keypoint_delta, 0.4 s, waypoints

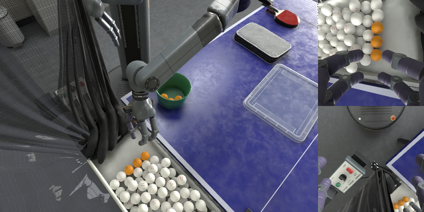R -247 545 680, 0 100 0, 100 0 -6, 151, tips 22 -87 176, 22 87 176, -22 87 176, -22 -87 176. L -49 733 320, 1 87 -49, -62 39 68, 31, tips 22 28 174, 22 -22 173, -22 -22 173, -22 22 173. Camera 823, 2 84 54, 100 -3 0

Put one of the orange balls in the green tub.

R500500500 L486546491491504501500487479t500505501i500490502m500490502r500510502
